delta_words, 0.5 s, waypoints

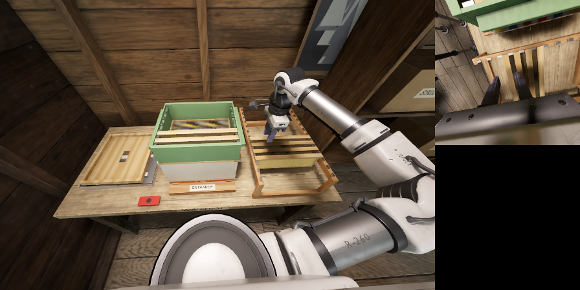R 204 417 411, 0 100 0, -6 0 100, 32. Base. Camera 733, 0 76 66, 100 0 0

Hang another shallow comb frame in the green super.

R right 34 down 85 near 2 tipaway 0 B500500500
